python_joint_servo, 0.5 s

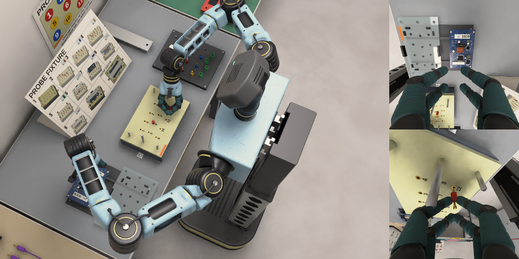R joints 68 51 -87 124 -89 63 48, 331 -47 88, -17 47 -86, -94 -33 0, 4, tips 18 -10 129, 19 11 130, -19 5 130, -19 -5 130. L joints 117 63 -119 106 -80 83 38, 461 300 179, 0 0 -100, 100 -2 0, 22, tips 19 19 131, 19 -19 131, -19 -19 131, -19 19 131. Torso joints 769. Base. Camera 11 568 1672, 12 -34 -93, -91 -42 4
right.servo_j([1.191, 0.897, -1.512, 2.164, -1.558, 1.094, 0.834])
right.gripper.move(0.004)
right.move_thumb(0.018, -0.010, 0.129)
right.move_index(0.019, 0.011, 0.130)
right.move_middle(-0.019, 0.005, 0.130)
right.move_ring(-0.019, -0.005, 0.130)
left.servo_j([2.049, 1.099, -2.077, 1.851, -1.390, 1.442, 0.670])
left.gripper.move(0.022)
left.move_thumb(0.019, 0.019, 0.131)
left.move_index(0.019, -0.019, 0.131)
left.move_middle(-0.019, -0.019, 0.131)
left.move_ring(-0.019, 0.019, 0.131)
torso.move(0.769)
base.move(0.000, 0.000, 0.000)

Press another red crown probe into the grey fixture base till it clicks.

right.servo_j([1.177, 0.889, -1.523, 2.156, -1.579, 1.081, 0.835])
right.gripper.move(0.000)
right.move_thumb(0.018, 0.016, 0.114)
right.move_index(0.020, -0.030, 0.095)
right.move_middle(-0.019, -0.033, 0.097)
right.move_ring(-0.019, 0.034, 0.096)
left.move_thumb(0.019, 0.019, 0.132)
